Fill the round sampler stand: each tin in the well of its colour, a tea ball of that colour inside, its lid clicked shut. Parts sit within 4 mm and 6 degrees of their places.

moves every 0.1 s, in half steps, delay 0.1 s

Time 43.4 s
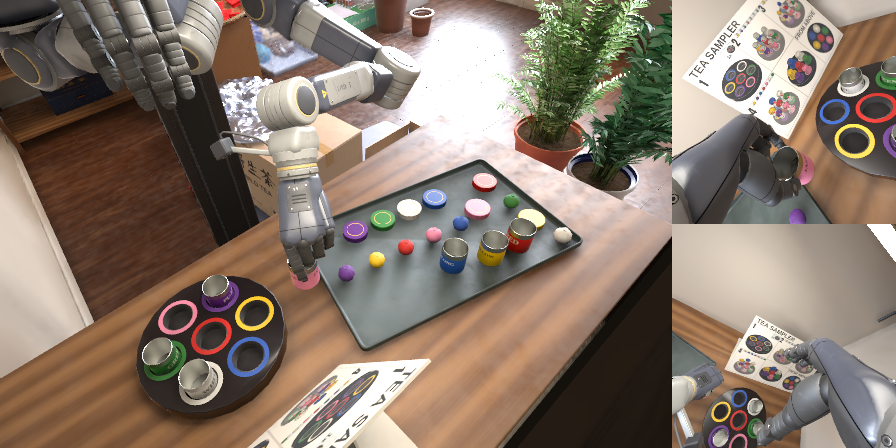C546 R459538343500600500548500413096t515488623i521606624m504606625r487607622l472604602e444552403 L477623349500600498491502600026t515482624i515426626m506456563r490458557l478459551e521593436

L392498487498516501500e454492445
L392498487500516500500e450492446
L392500487500516500500e444490446
L392502487498516501500e441490449
L392506487498514501500e438492454
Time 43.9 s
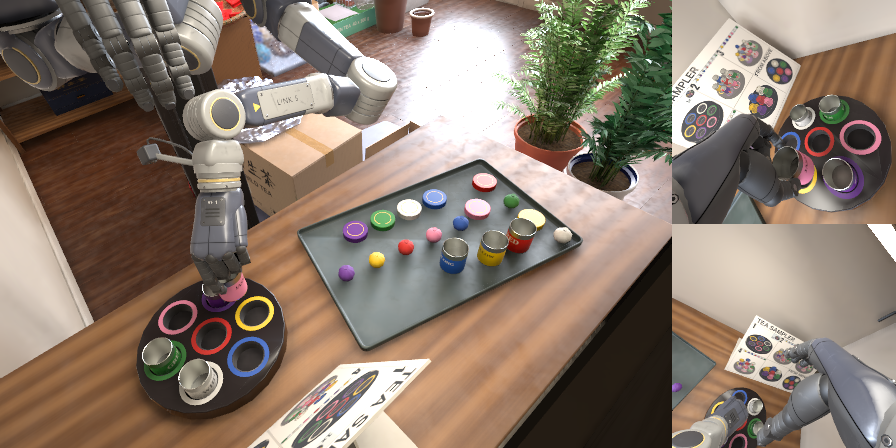C546 R459538343500600500548500413096t515488623i521606624m504606625r487607622l472604602e444552403 L447623345500600498506502600026t515482624i515426626m506455563r490458556l478458551e508591421

L400522488500514500500e439502464
L416540490500512500500e447510476
L448548495498508501500
L477544499
L494526502
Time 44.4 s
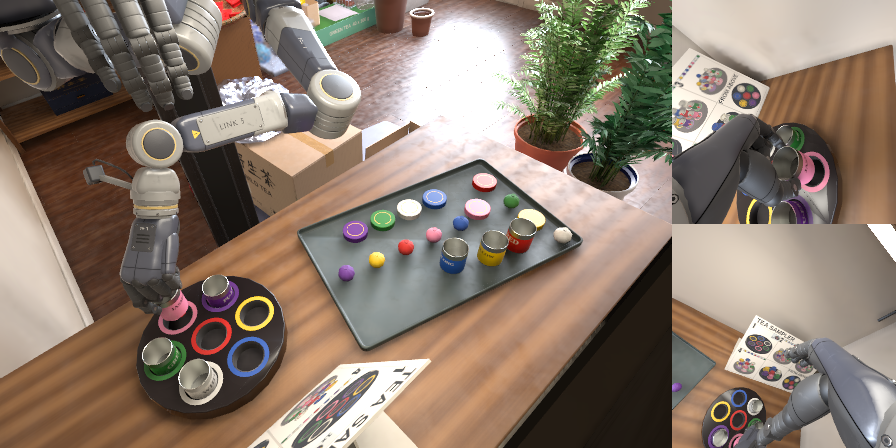C546 R458538343500600500548500413096t515488623i521606624m504606625r487607622l472604602e444552403 L423631342500600498518502598026t515482624i515426626m506455563r490458556l478458551e493592412

hold
hold
hold
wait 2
L501500502
L502500501
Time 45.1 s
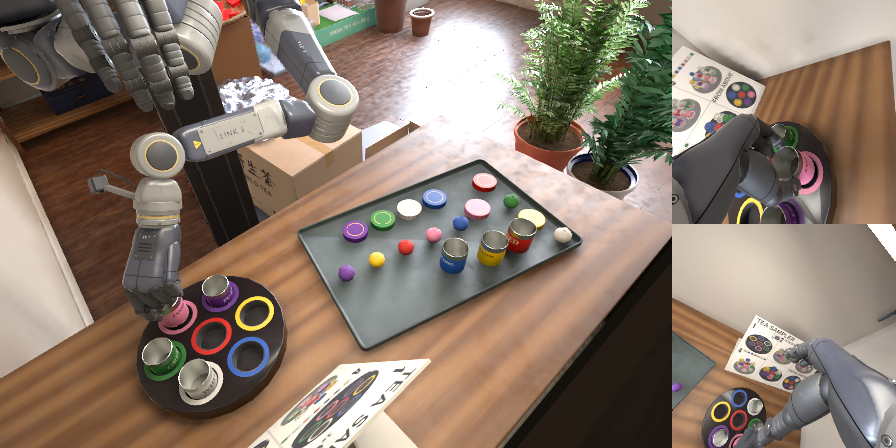C546 R459538343500600500548500413096t515488623i521606624m504606625r487607622l472604602e444552403 L422634342500600497518503598026t515482624i515426626m506455563r490458556l478458551e492594413

hold
hold
hold
L499500504t499483497i502517496r499499500
L497506505t500482497i503518496
L497510505502500499500t500480496i502520495
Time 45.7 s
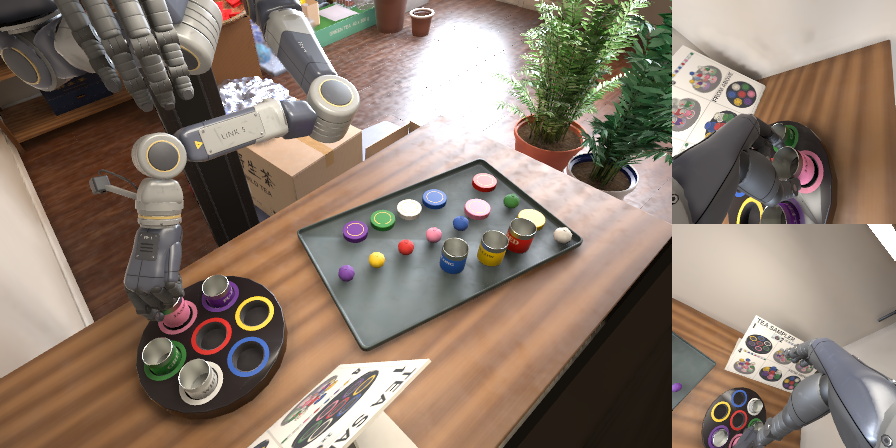C546 R459538343500600500548500413096t515488623i521606624m504606625r487607622l472604602e444552403 L422634342500600497518503598026t514482624i515427625m506455563r490457556l478458551e493594413

L499510502i502520495
L499508502t502480496
L499508502
L501510502
L501510502
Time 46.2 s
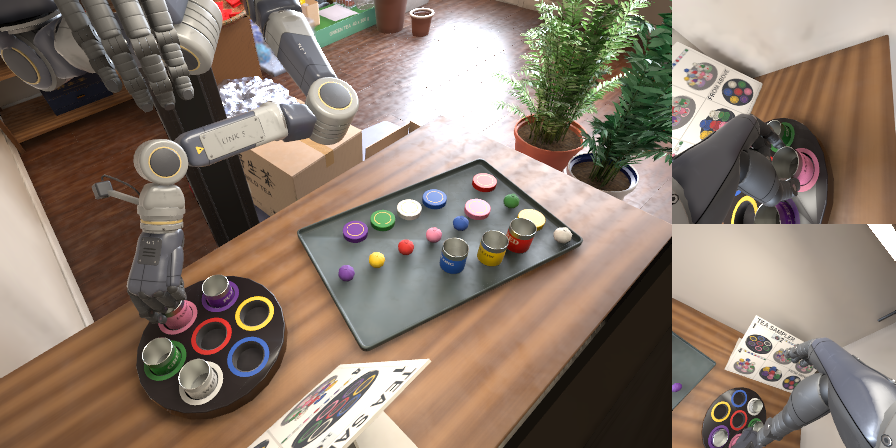C546 R459538343500600500548500413096t515488623i521606624m504606625r487607622l472604602e444552403 L422637343500600498518502598026t514482624i514427625m506455563r489457556l478458551e492595414

L501508502
L499510502
L499510502
L499510502
hold
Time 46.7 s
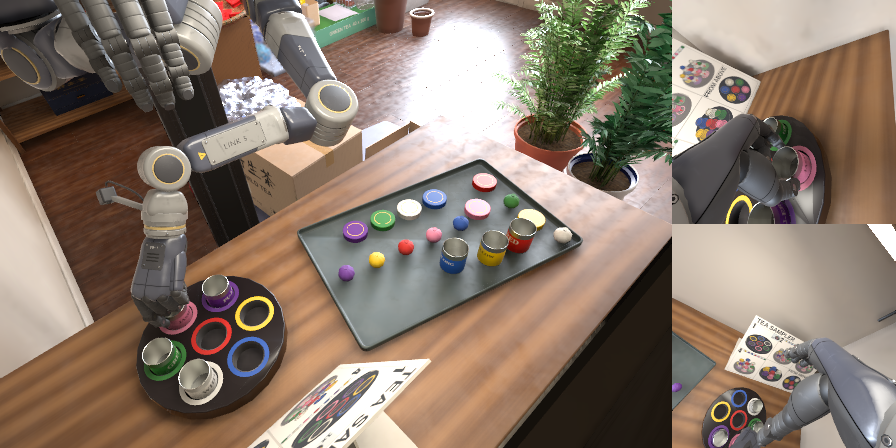C546 R459538343500600500548500413096t515488623i521606624m504606625r487607622l472604602e444552403 L422640343500600498518502598026t514482624i514427625m506455563r489457556l478458551e492597414

L501502502
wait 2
Lt501485497i502515497
L501500502t500495499i501505499
Lt500501500i500499500
Lt500502500i500498500
L499498502t500503500i500497500
L499492502t500504500i500496500
L501472502i500495500m500501505r500502503l501502504e507484494
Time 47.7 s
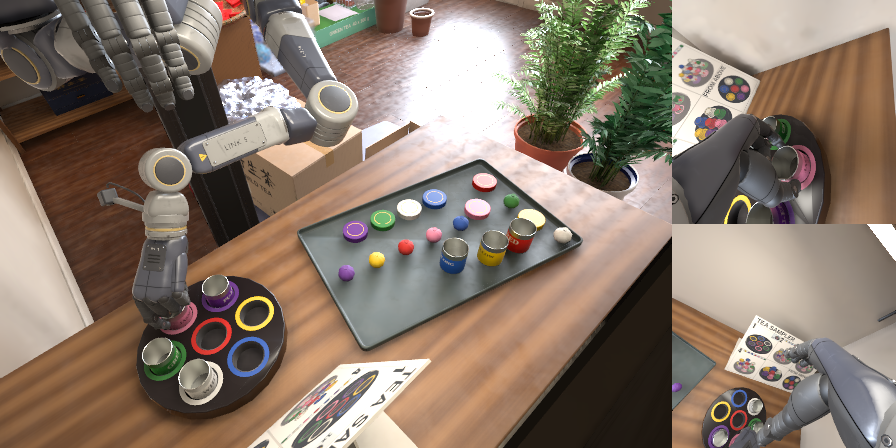C546 R459538343500600500548500413096t515488623i521606624m504606625r487607622l472604602e444552403 L422641343500600498518502598029t514484624i514424625m506455563r489457556l478458551e492597415

L509452503i500497500m500501506r500501503l500501503e513476494
L536448510500494500500t501501500m500500506r500502507l501502506e531482505
L567454515500488500500t501503500i501497500m500500506r500500504e547490519
L587470520501486502500m500500505r500500504l500500503e558500535
L597486523500484500500t500502500m500501504r500500502l500500502e561506544
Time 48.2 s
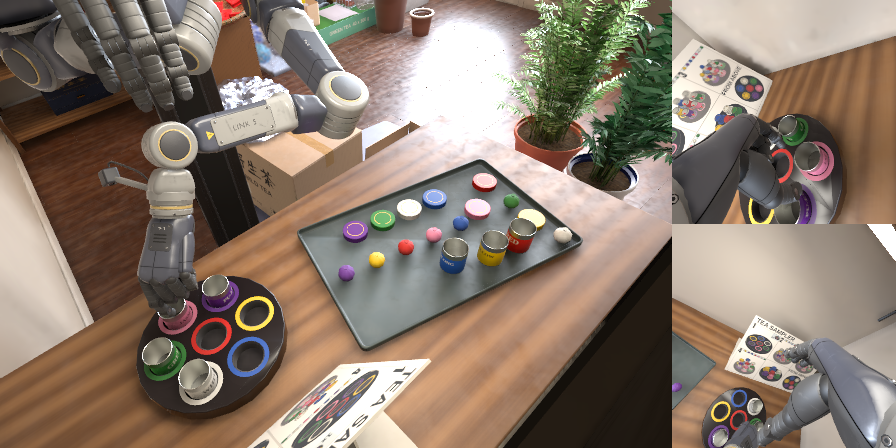C546 R459538343500600500549500413096t515488623i521606624m504606625r487607622l472604602e444552403 L430630344500600498513502599035t515487624i515419625m506456570r490459562l479461556e499593416

L599496525500484500500r500500502l500500502e559512551
L599500523500484500500m500500501e553512553
L598500521502484499500r500501501e547510553
L599500523502484499500r500501501e544508556
L599498523500484500500e540508557
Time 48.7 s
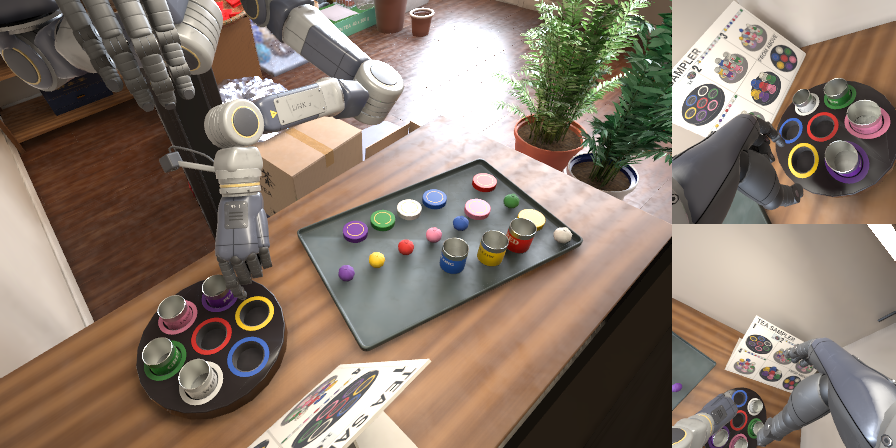C546 R459538343500600500549500413096t515488623i521606624m504606625r487607622l472604602e444552403 L458629350499600498498502600038t515489624i515417625m506456574r490459565l478461559e515596430

L597500523499484498500e538506556
L597500523499486498500
L598498521502484499500
L598498521502484499500
L598498521500484500500e522498552
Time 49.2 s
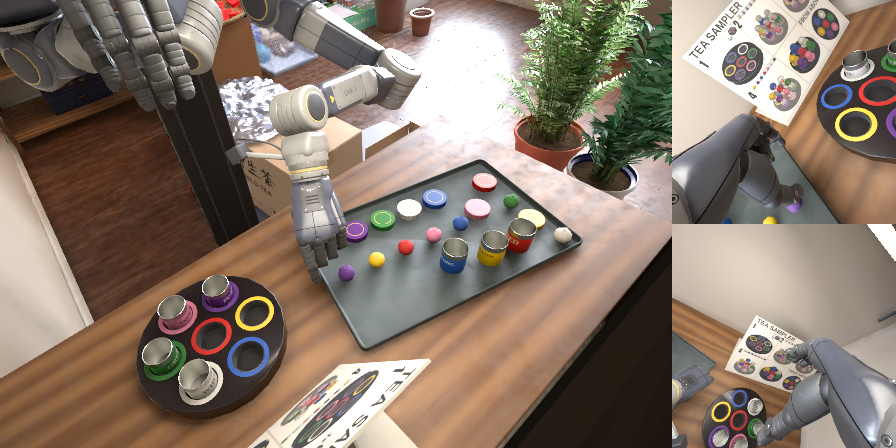C546 R459538343500600500548500413096t515488623i521606624m504606625r487607622l472604602e444552403 L486629355500600497483502598038t515489624i515417625m506456574r490460566l478461559e525598446

L597498523500484500500e521496550
L597500523499484498500e516498545
L598500521499484498500e513498542
L598498521500484500500e511496536
L599498523500484500500e510496533
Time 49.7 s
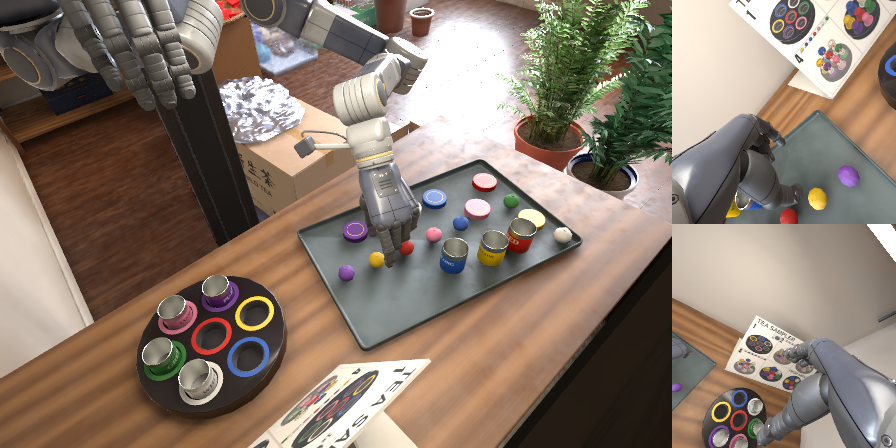C546 R459538343500600500548500413096t515488623i521606624m504606625r487607622l472604602e444552403 L514629361500600497468503595038t515489624i515417625m506456574r490460566l478461559e530598460

L596498521499484498500e508494527
L592504521499484498500e505496524
L583510519500486500500e503498518
L561518515500490500500
L536524510499494498500
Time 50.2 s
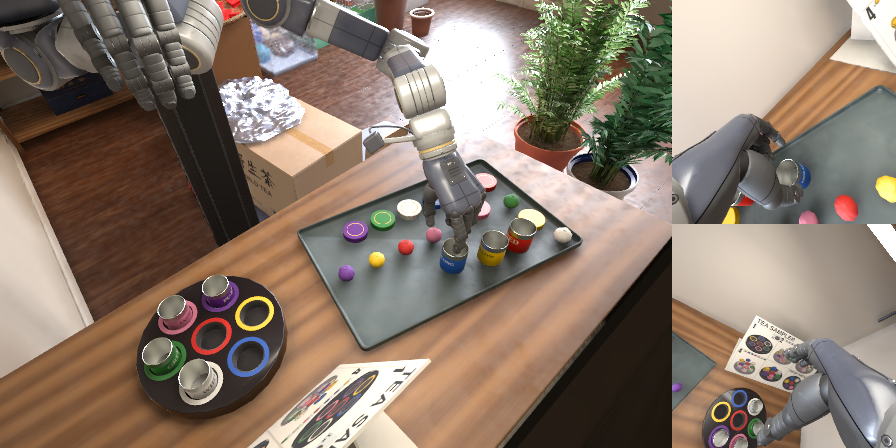C546 R459538343500600500548500413096t515488623i521606624m504606625r487607622l472604602e444552403 L541630366500600497454502589038t515489624i515417625m506456574r490460566l478461559e532597468

L516516504
hold
L496498501
hold
hold
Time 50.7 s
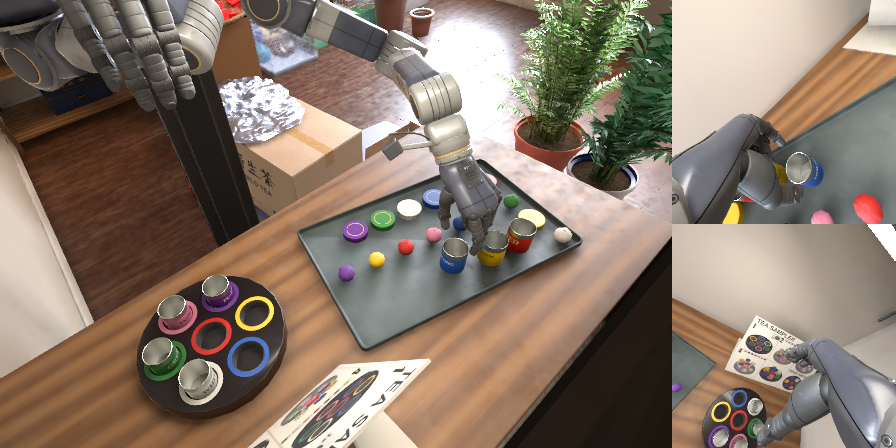C546 R459538343500600500548500413096t515488623i521606624m504606625r487607622l472604602e444552403 L546634367501600497452503588038t515489624i515417625m506456574r490460566l478461559e531599469

hold
L496498499
L494498500
hold
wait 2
L498512501
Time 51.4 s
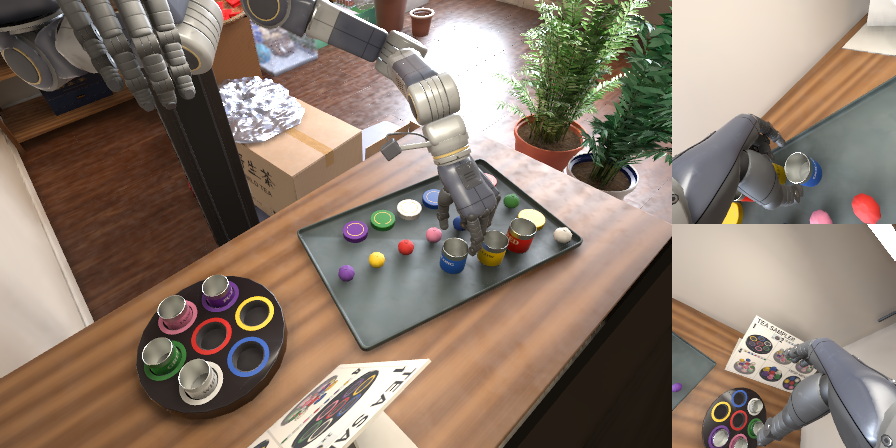C546 R459538343500600500548500413096t515488623i521606624m504606625r487607622l472604602e444552403 L546634367501600497452503588038t515489624i515417625m506456574r490460566l478461559e531599469

L498526499
L498530501502498499500
L498528501t500496500i500504500
L496522501500500500500t500495500i500505500
L496514501t500495500i500505500
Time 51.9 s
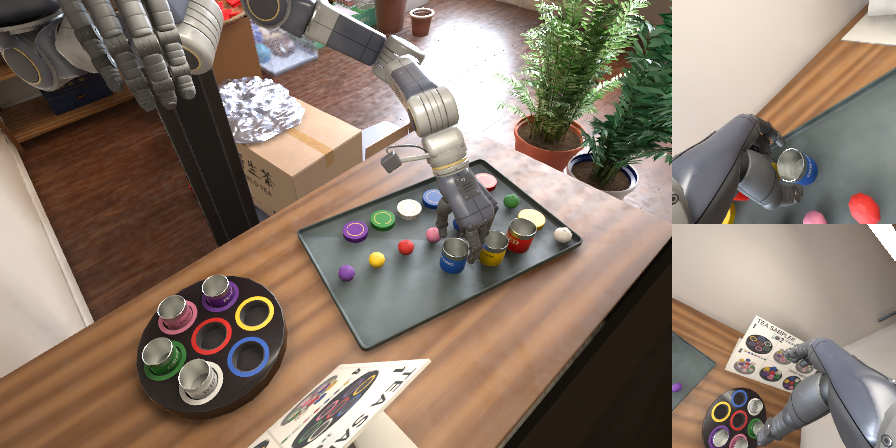C546 R459538343500600500548500413096t515488623i521606624m504606625r487607622l472604602e444552403 L546640367501600498451502587037t515489624i515417625m506456574r490460566l478461559e530602469

Lt500496500i500505500
L498500501t500496500i500505500
Li500505500
Lt500496500i499505500
Lt500498500i500503500
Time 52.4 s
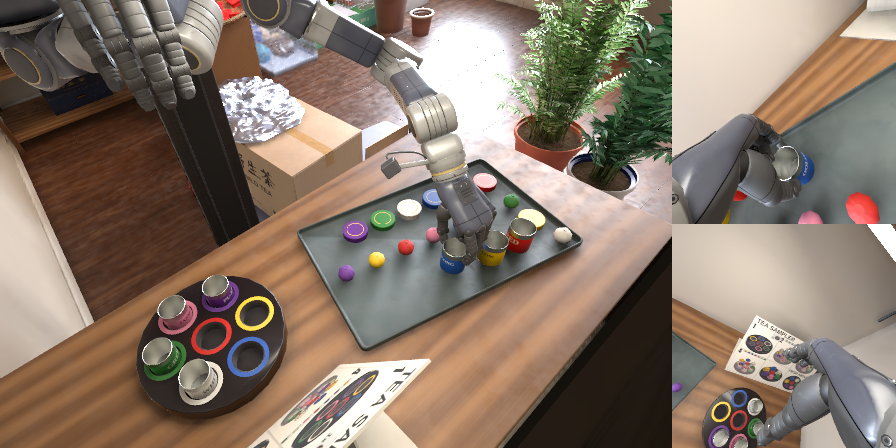C546 R459538343500600500548500413096t515488623i521606624m504606625r487607622l472604602e444552403 L546642367501600498452502587027t515483624i515425626m506456574r490460566l478461559e529603469

L496494501t501493499i501507499m500500498r500500498l501500499
L494474500t501489498i502511498m500500497r500500497l501500497e509484495
L486450496500502500500m500500497e514474490
L466436485500506500500t501488498i501512498m500500497r500500497e513470480
L444432473500510500500m500500497r500500497l501499498e511470466
L426446464500512500500m500500497l501499498e506474457
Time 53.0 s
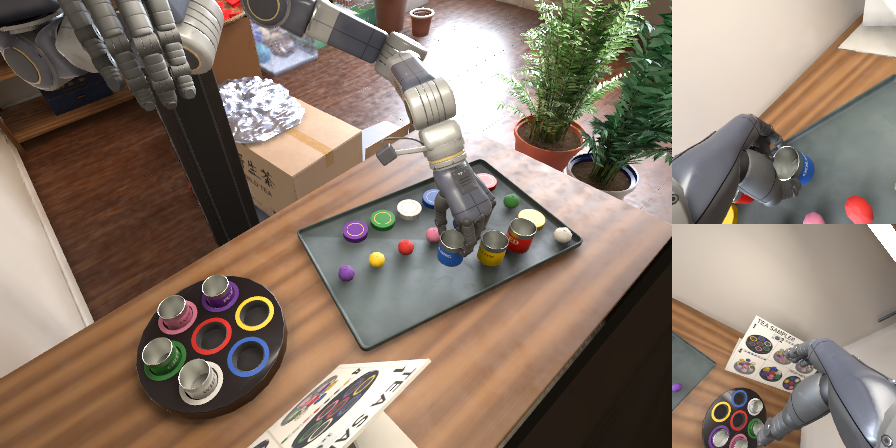C546 R459538343499600500548500413096t515488623i521606624m504606625r487607622l472604602e444552403 L543633365501600498453502588026t515482624i516426625m506456571r490460562l479461556e531598467

L413466459500514500500m500500497r500499497l500499498e500482450
L408482457500516500500e492488446
L407492455500516500500m500500497r500499497l500500498e487492443
L407494453500516500500e484490440
L405498455500516500500m500500497r500499498l500499498
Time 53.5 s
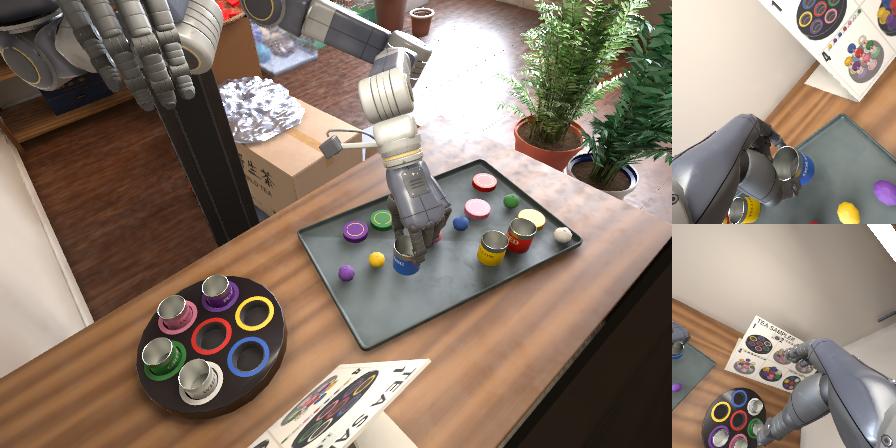C546 R459538343500600500548500413096t515488623i521606624m504606625r487607622l472604602e444552403 L520625354500600498466502594026t515482624i515426625m506456566r490459559l479459554e530593454

L405498455500514500500
L405498455500514500500
L407498455498516501500m500499499r500499499l500500499e469488438
L407498455498516501500e467486439
L407498455500516500500e458490437
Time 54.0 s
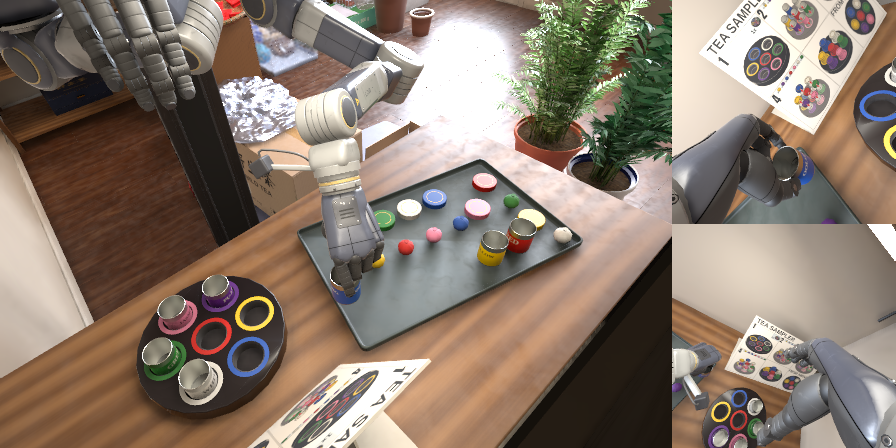C546 R459538343499600500548500413096t515488623i521606624m504606625r487607622l472604602e444552403 L494625341500600498480502598026t515482624i515426625m506456563r490458557l478458552e523591437

L405500455500514500500e455488440
L405504455498514501500e451486442
L407508455498516501500
L412516457498514499500
L423528465498512499500
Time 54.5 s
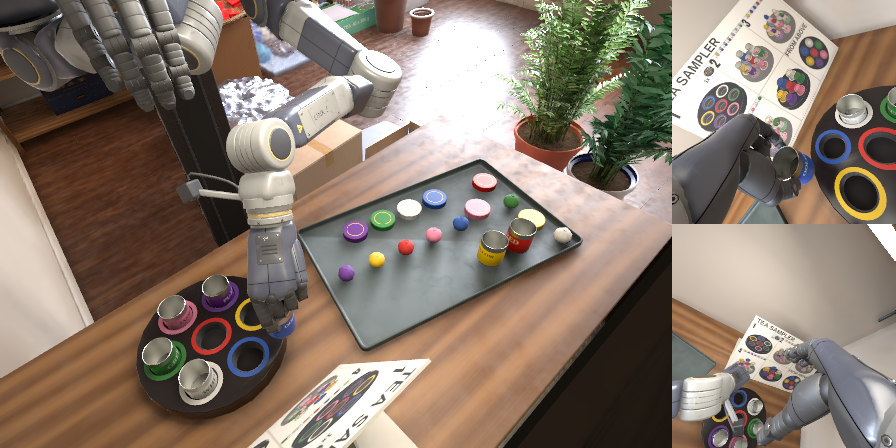C546 R459538343500600500548500413096t515488623i521606624m504606625r487607622l472604602e444552403 L468626329500600498495502600026t515482624i515426625m506455563r490457556l478459551e510588421

L448536478500510500500
L474536489
L491522497498502501500
hold
hold
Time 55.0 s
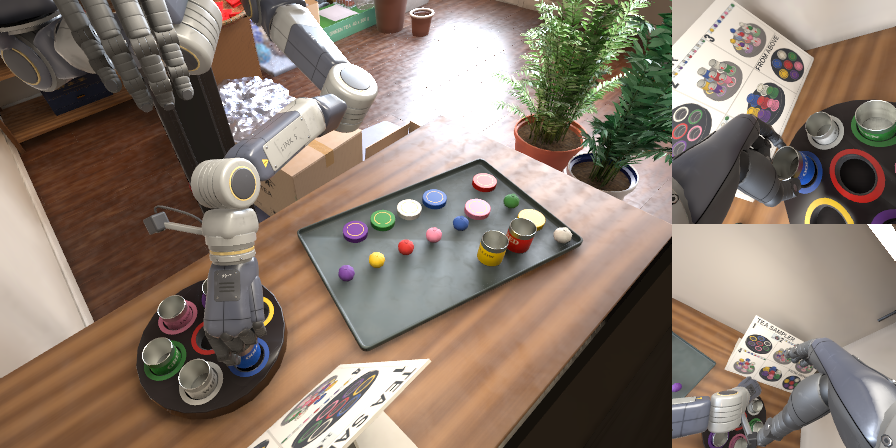C546 R459538343500600500548500413096t515488623i521606624m504606625r487607622l472604602e444552403 L456634323500600498502502600026t515482624i515426625m506455563r490457556l478459551e500590415

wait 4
L501498502
hold
hold
hold
L499502502t501483497i502517496
L499506502t501481496i502519495
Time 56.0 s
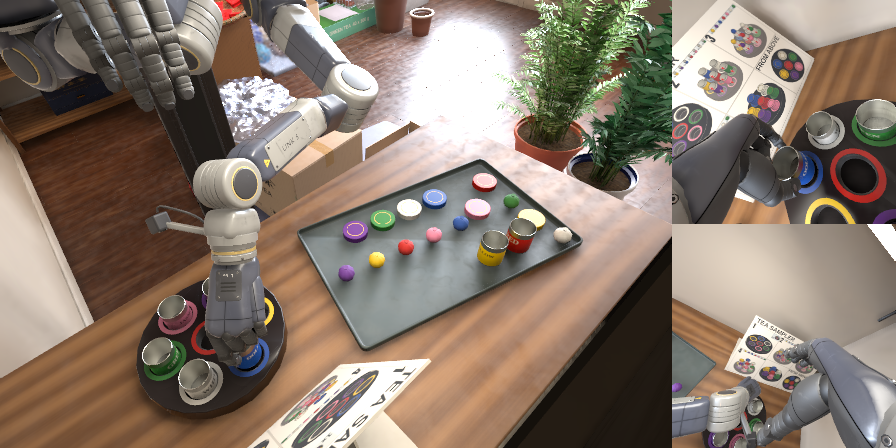C546 R459538343500600500548500413096t515488623i521606624m504606625r487607622l472604602e444552403 L456634323500600498502502600026t515482624i515426625m506455563r490457556l478459551e501590416

L499508504
L499508502t501480496
L499510502
L499510502e500498500
L499508502
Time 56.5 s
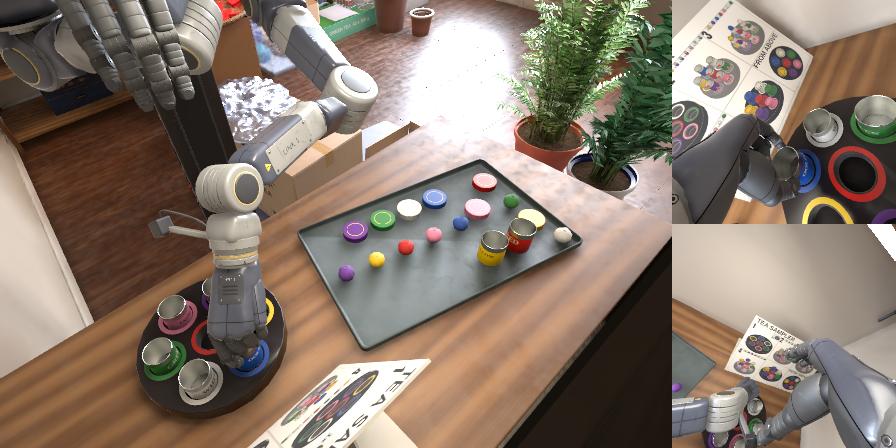C546 R459538343500600500549500413096t515488623i521606624m504606625r487607622l472604602e444552403 L456637323500600498502502600026t514482624i515427625m506455563r490457556l478459551e500592416

L500508500
L501510502
L499510502
L499510502
L499508502
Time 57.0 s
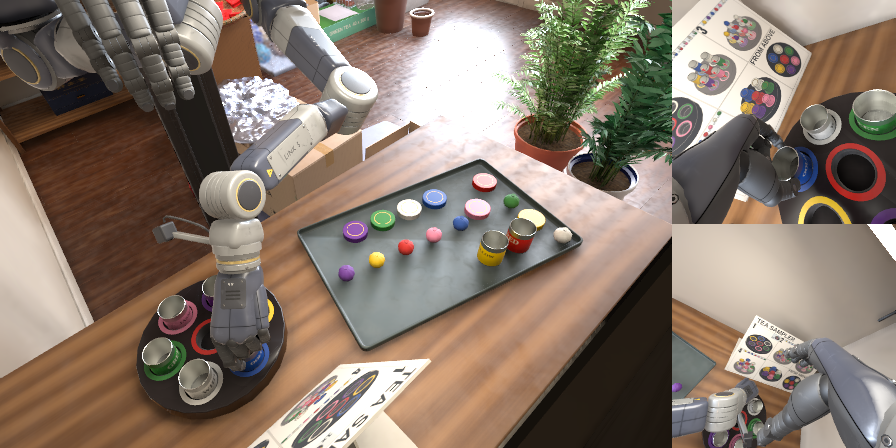C546 R459538343500600500549500413096t515488623i521606624m504606625r487607622l472604602e444552403 L456640323500600498502502600026t514482624i515427625m506455563r490457556l478459551e500592416

L499506502
hold
hold
L498500501t502485497i502514497
Lt501495499i501505499
Lt500501500i500499500
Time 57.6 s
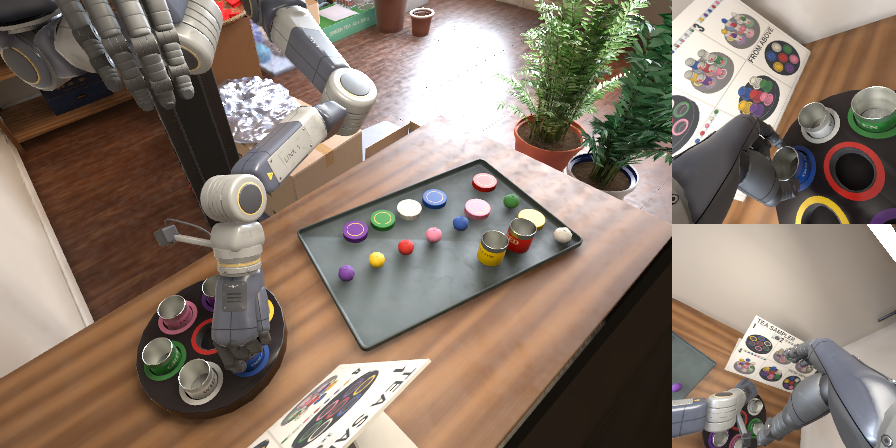C546 R459538343500600500548500413096t515488623i521606624m504606625r487607622l472604602e444552403 L456641323500600498502502600026t514482624i515427625m506455563r490457556l478459551e500593417

L499498502t500502500i500498500
Lt500503500i500497500
L501492502t500504500i500496500
L503472503i500495500m500501505r500501502l500500503
L511452507500498500500t501502500m500502507r500502506l500501503
L537450520500492500500t501500500m500502508r500501505l501502506
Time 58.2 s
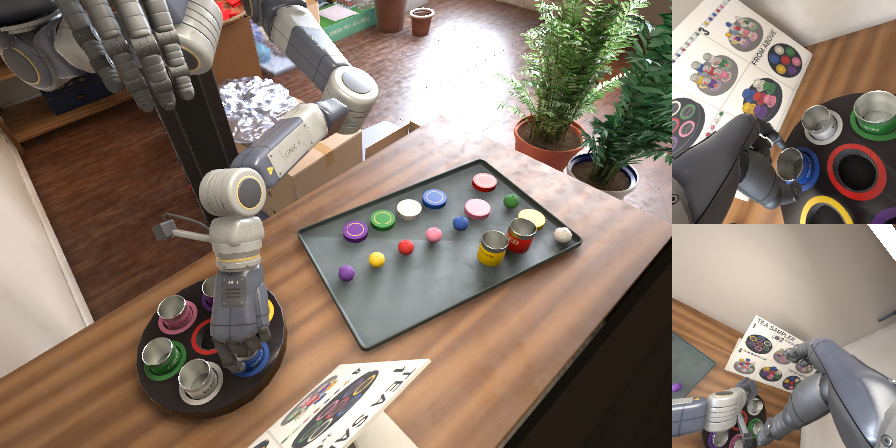C546 R459538343500600500548500413096t515488623i521606624m504606625r487607622l472604602e444552403 L457637323500600498502502600034t514487624i515421625m506456565r490458557l478459552e501592417

L568456532500488500500t501502500i500497500m500500506r500501503l501501504e551488531
L587472541500484500500m500499504r500500502l500500503e559494543
L592486543500484500500m500499503r500500502l500500502
L593494545502484499500r500500502
L593496545502484499500r500500502
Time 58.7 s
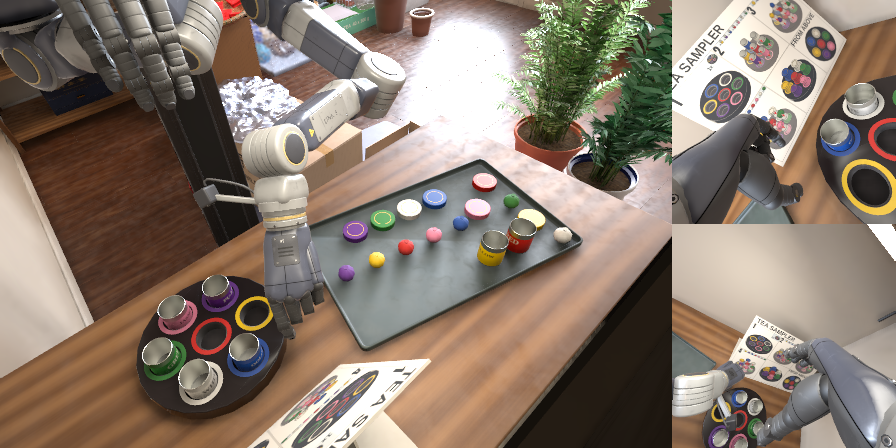C546 R459538343500600500549500413096t515488623i521606624m504606625r487607622l472604602e444552403 L478629332500600497489503599037t515489624i515418625m506456574r490459563l478460558e514591426

L592498543500484500500r500500502l501500501e539508553
L592500543500484500500r500500502e537504554
L592500543502484499500e533502553
L592500543502484499500l500501501
L590498544499484498500
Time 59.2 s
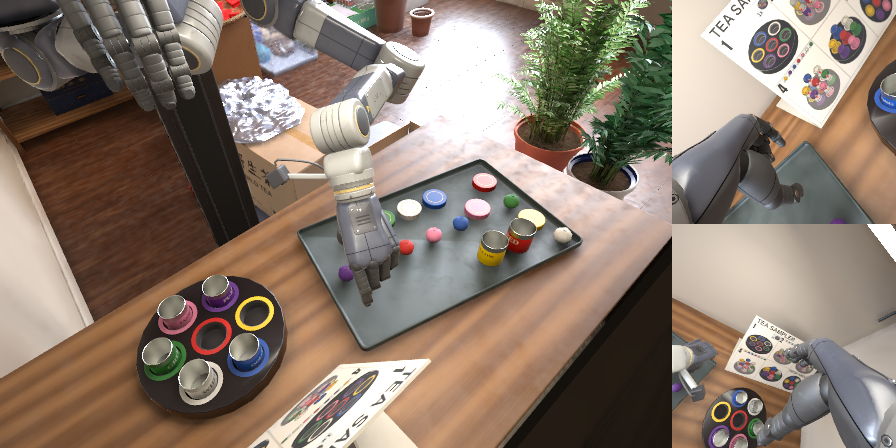C546 R459538343500600500549500413096t515488623i521606624m504606625r487607622l472604602e444552403 L505629344500600498473502596037t515489624i515418625m506456574r490459565l479460559e525593441

L590498544499484498500
L592498543502484499500e519500549
L592498543502484499500e518494545
L592498543500484500500e515496543
L592498543500484500500e510500541
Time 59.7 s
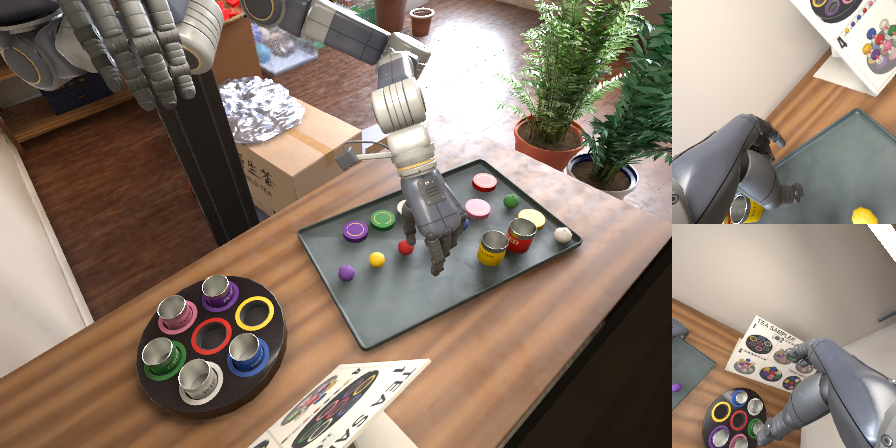C546 R459538343500600500548500413096t515488623i521606624m504606625r487607622l472604602e444552403 L531629356501600498459502591037t515489624i515418625m506456574r490459566l479461560e531595456

L592500543500484500500e508500535
L590502544499484498500e507498531
L587506541499484498500e504500526
L580510539500486500500e503498518
L561518530500490500500
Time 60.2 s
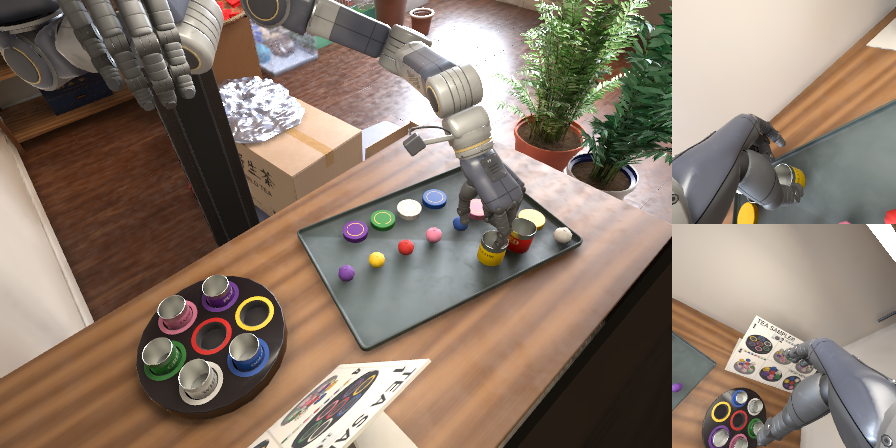C546 R459538343500600500548500413096t515488623i521606624m504606625r487607622l472604602e444552403 L557630367501600498445502584037t515489624i515418625m506456574r490459566l479461560e533595467

L537522518501492498500
L515514508
hold
L496498501500500500500
L496498501
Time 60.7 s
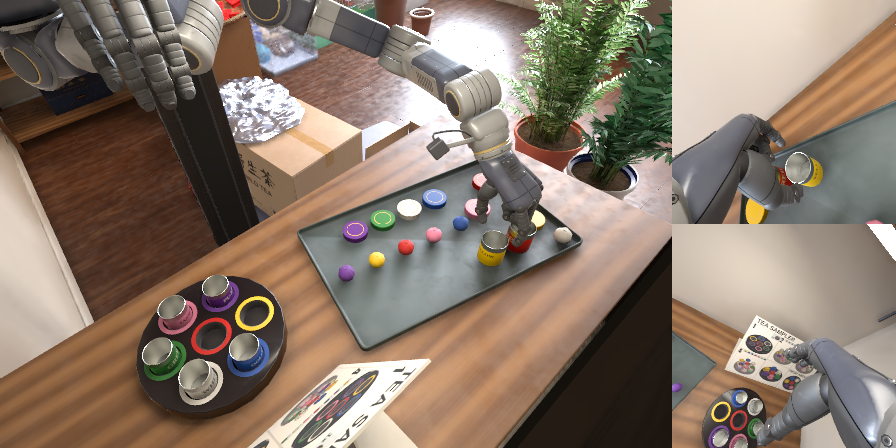C546 R459538343500600500548500413096t515488623i521606624m504606625r487607622l472604602e444552403 L565634370502600499442502581037t515489624i515418625m506456574r490459566l479461560e533596469

L498500501
L496512501
L494524502498502501500
L496528501
L498528501t500495500i500504500
L496522499i500505500
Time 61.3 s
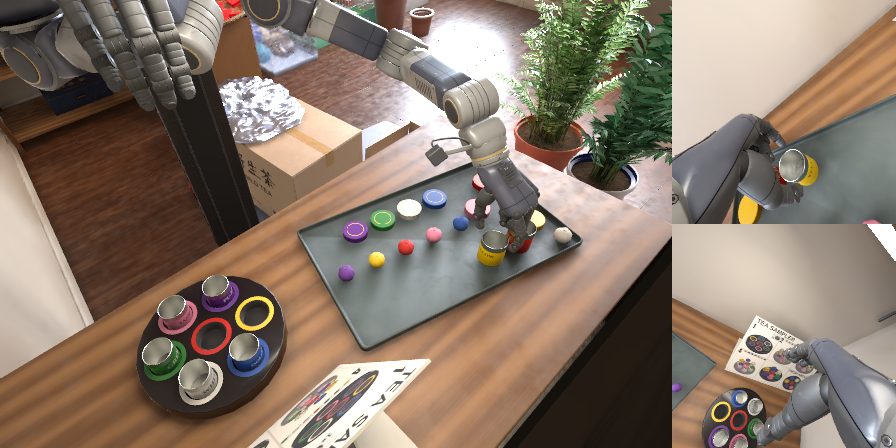C546 R459538343500600500549500413096t515488623i521606624m504606625r487607622l472604602e444552403 L564639370501600498442502582037t515489624i515418625m506456574r490459566l479461560e532598470

L496512499
L496504501t500496500i500505500
Li500505500
Lt500497500
Lt500501500i500499500
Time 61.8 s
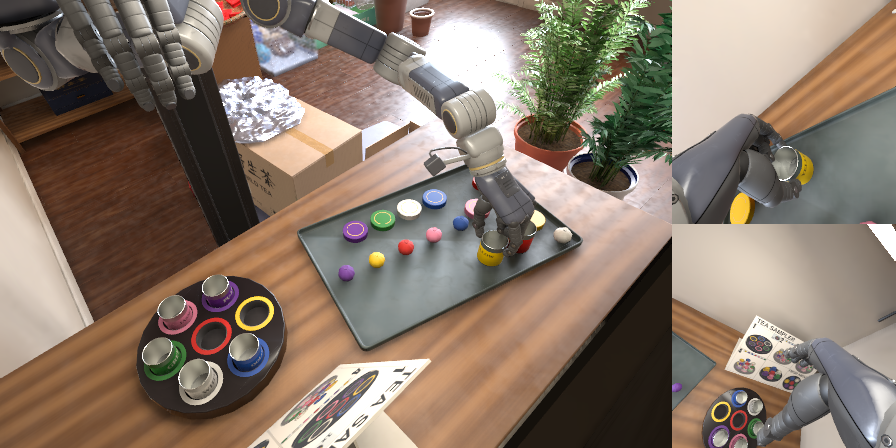C546 R459538343500600500548500413096t515488623i521606624m504606625r487607622l472604602e444552403 L564642370501600498442503582028t515483624i515424625m506456574r490459566l479461560e531600469

L498498501t500497500i500503500
L498494501t501492499i501507499m500500497r500500498l501499498
L494474500t501488498i501512498r500500497
L485450498500502500500m500500497l501500497e511476497
L464434492500506500500t501489498i501512498m500500497r500500497l501500497e515470495
L442432486500508500500t500489499m500500497r500500497e511474488
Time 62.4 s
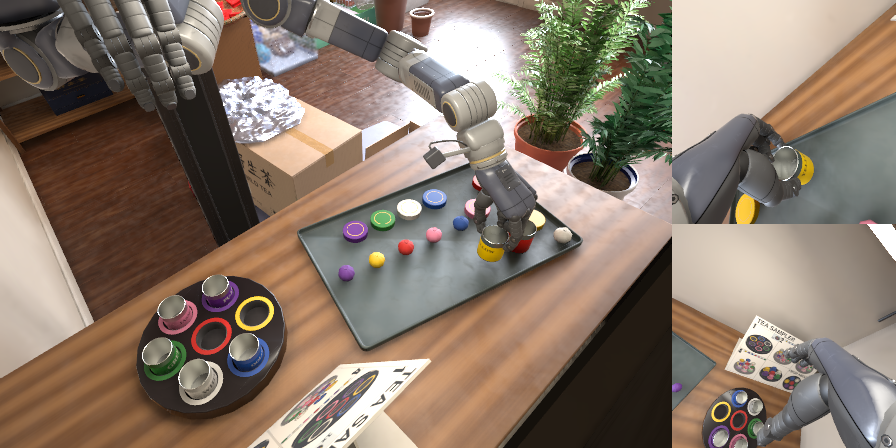C546 R459538343499600500548500413096t515488623i521606624m504606625r487607622l472604602e444552403 L563637370501600498443503582025t515481624i515426625m506456571r490459563l479461558e532598469

L418448478500512500500m500500497l500500498e505486482
L405466476500514500500m500500497r500500497l500500498e502490479
L401482475500514500500
L400490474500514500500t501488498i501511498m500500497r500499497l500499498
L398496474500514500500
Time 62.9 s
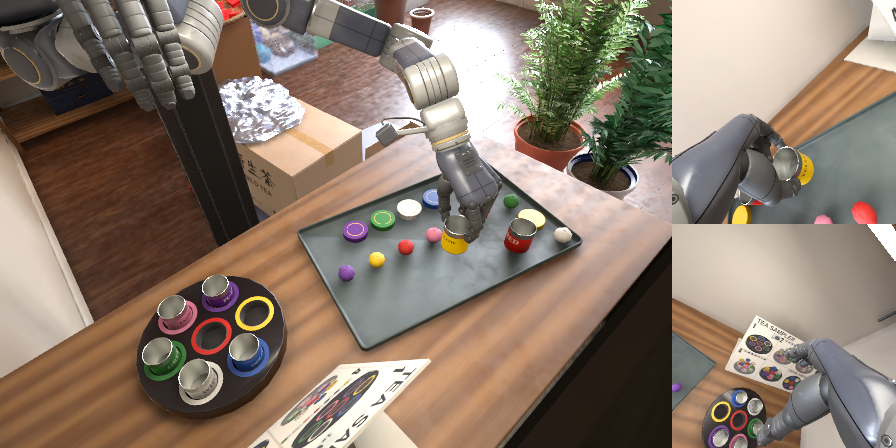C546 R459538343500600500548500413096t515488623i521606624m504606625r487607622l472604602e444552403 L541625364501600497452503588026t515482624i515427625m507456567r490460559l479461554e533594466

L396498475500516500500m500500497l500499498e493500462
L396500475501516502500m500499498r499499498e492496459
L398498474501514502500
L398498474500514500500
L398498474500516500500r500499499l500499499
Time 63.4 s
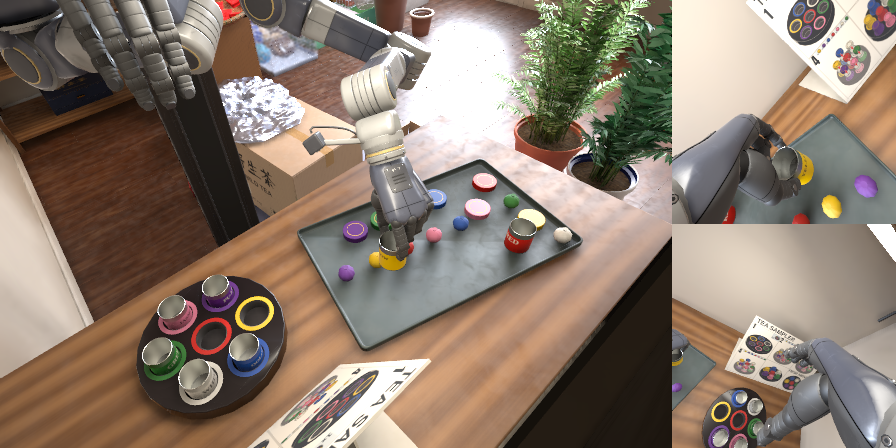C546 R459538343500600500548500413096t515488623i521606624m504606625r487607622l472604602e444552403 L514625357500600497465503594026t515482624i515427625m507455563r490458556l479459552e530595455

L398498474500516500500e480494446
L398498474500514500500e476492442
L398498474500514500500e472492442
L398500474500516500500e468492441
L400504474500516500500e464494442
